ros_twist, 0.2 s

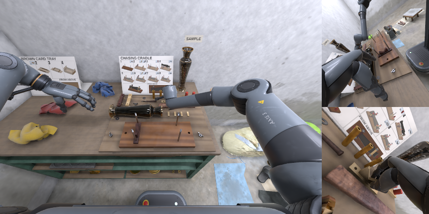R 722 -85 49, 13 -28 -95, 99 0 14, 8, tips 17 34 124, 24 58 125, 6 58 125, -13 40 67. L 458 377 236, -1 -1 -100, -17 99 -1, 96, tips 17 13 122, 29 -106 123, 6 -107 125, -18 -107 121. Base. Head 0 47. Camera 130 0 599, 68 0 -73, 0 -100 0

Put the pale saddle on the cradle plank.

right_twist: {linear: {x: 0.000, y: 0.000, z: 0.000}, angular: {x: 0.00, y: 0.00, z: 0.00}}
right_gripper: {position: 0.000}
right_thumb: {thumb_x: 0.002, thumb_y: 0.039, thumb_z: -0.011}
right_index: {index_x: -0.003, index_y: -0.035, index_z: -0.003}
right_middle: {middle_x: 0.000, middle_y: 0.005, middle_z: 0.001}
right_ring: {ring_x: 0.000, ring_y: 0.000, ring_z: 0.000}
left_twist: {linear: {x: 0.000, y: 0.000, z: 0.000}, angular: {x: 0.00, y: 0.00, z: 0.00}}
left_gripper: {position: 0.096}
left_thumb: {thumb_x: 0.000, thumb_y: 0.000, thumb_z: 0.000}
left_index: {index_x: 0.000, index_y: 0.000, index_z: 0.000}
left_middle: {middle_x: 0.000, middle_y: 0.000, middle_z: 0.000}
left_ring: {ring_x: 0.000, ring_y: 0.000, ring_z: 0.000}
cmd_vel: {linear: {x: 0.000, y: 0.000}, angular: {z: 0.00}}
head: {pan: 0.00, tilt: 0.00}
